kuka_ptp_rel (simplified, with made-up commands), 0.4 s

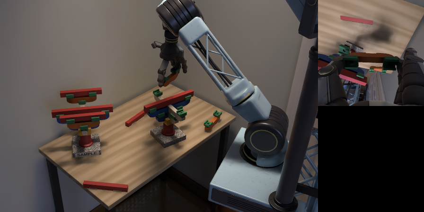R joints -5 42 -58 101 42 60 29, 606 -374 248, 1 0 -100, -11 -99 -1, 127, tips 0 -76 176, 30 103 174, 0 74 179, -30 95 176. Torso joints 469. Camera -102 1186 1226, 36 -74 -56, -89 -45 1

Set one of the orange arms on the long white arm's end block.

PTP_REL {A1 -11.46, A2 -0.11, A3 -6.28, A4 4.23, A5 2.66, A6 0.74, A7 21.75}
GRIP(111.4)
SET_torso({t1 0.8})
